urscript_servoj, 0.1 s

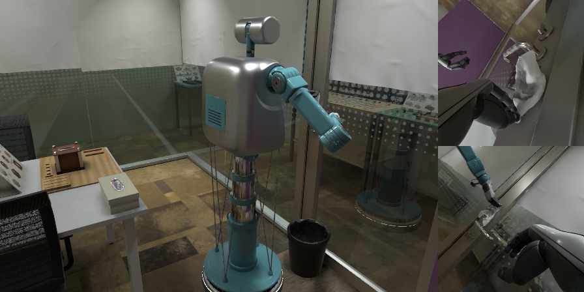R joints 10 53 -35 122 3 -19 44, 456 -161 1042, 54 35 -77, 64 42 64, 30, tips 15 24 124, 24 69 126, 7 70 125. L joints 79 47 -93 91 -11 0 -26, 642 140 1165, 97 -23 10, 15 86 49, 0, tips 15 -43 124, 21 -54 125, 4 -51 124. Torso joints 432. Base. Camera -866 -1213 1517, 48 81 -34, 86 -52 -2
servoj([0.1687, 0.9254, -0.6186, 2.1278, 0.0473, -0.3253, 0.7760]) # right
rq_move(175) # right
set_thumb([0.015, 0.024, 0.124]) # right
set_index([0.024, 0.069, 0.126]) # right
set_middle([0.007, 0.070, 0.125]) # right
servoj([1.3727, 0.8169, -1.6158, 1.5895, -0.1984, 0.0036, -0.4623]) # left
rq_move(255) # left
set_thumb([0.015, -0.043, 0.124]) # left
set_index([0.021, -0.054, 0.125]) # left
set_middle([0.004, -0.051, 0.124]) # left
set_torso([0.432])
set_base([0.000, 0.000, 0.0000])

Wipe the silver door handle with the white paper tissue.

servoj([0.1706, 0.9253, -0.6199, 2.1263, 0.0480, -0.3250, 0.7757]) # right
servoj([1.3653, 0.8280, -1.6111, 1.6164, -0.2030, -0.0156, -0.4665]) # left
set_thumb([0.016, -0.053, 0.120]) # left
set_index([0.021, -0.046, 0.122]) # left
set_middle([0.004, -0.048, 0.123]) # left
set_base([0.000, 0.000, -0.0001])
